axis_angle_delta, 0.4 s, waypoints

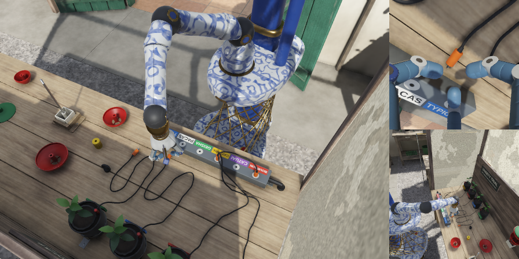R 574 34 849, -6 -2 -100, 34 -94 0, 31, tips 0 -23 132, 21 12 133, -20 12 133. Base. Camera 903 477 1805, -41 -37 -83, -62 78 -4

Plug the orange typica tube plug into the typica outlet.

position: 0.7 -0.2 -5.1; rotation: -0.27 0.96 0.01 0.6; gripper: 3.1; thumb: 0.0 -0.1 0.0; index: 0.0 0.0 0.0; middle: 0.0 0.0 0.0
base: 0.0 0.0 0.0
